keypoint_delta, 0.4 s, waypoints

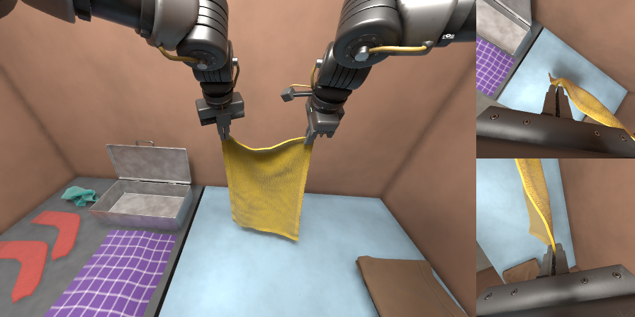R 198 234 430, 4 92 38, 9 -38 92, 3. L -41 233 452, 3 94 33, 96 -12 24, 3. Base. Head 6 34. Camera 1640, 0 57 82, 100 0 0

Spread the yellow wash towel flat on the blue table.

R499495488500498506499502498 L499495488504499503496501501 B444500500
